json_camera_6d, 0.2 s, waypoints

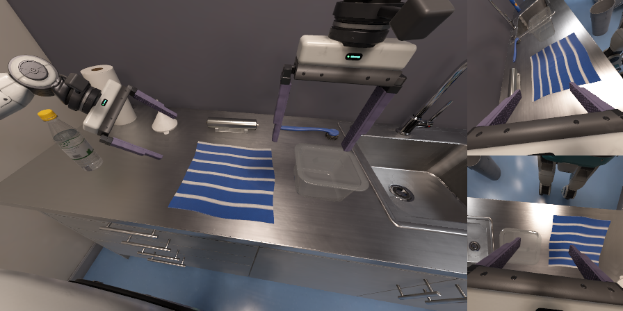R 156 -34 327, 0 71 71, -98 -15 15, 128. L -202 -62 475, 71 36 60, -16 92 -36, 128. Base. Camera 1350, 0 -71 -71
{"right": {"position": [0.156, -0.034, 0.327], "rotation": [-0.209, 0.691, -0.692, -0.978, -0.148, 0.147], "gripper": 0.128}, "left": {"position": [-0.202, -0.062, 0.475], "rotation": [0.682, -0.157, -0.715, -0.164, 0.919, -0.358], "gripper": 0.128}, "base": [0.000, 0.000, 0.000]}

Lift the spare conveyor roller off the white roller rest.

{"right": {"position": [0.156, -0.035, 0.327], "rotation": [-0.209, 0.691, -0.692, -0.978, -0.149, 0.146], "gripper": 0.128}, "left": {"position": [-0.146, -0.062, 0.486], "rotation": [0.654, -0.234, -0.720, -0.148, 0.893, -0.424], "gripper": 0.128}, "base": [0.000, 0.000, 0.000]}
